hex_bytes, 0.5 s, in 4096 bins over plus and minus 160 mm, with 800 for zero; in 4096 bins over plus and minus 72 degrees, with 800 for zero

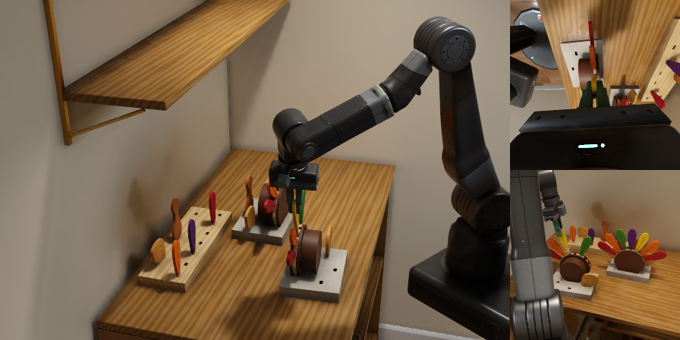R 84 808 1446, 4 98 17, -98 0 22, 7. Base. Camera 1046, -1 44 90, 100 2 0

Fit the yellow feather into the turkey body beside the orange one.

7E87FD89E800800800FFF800800800
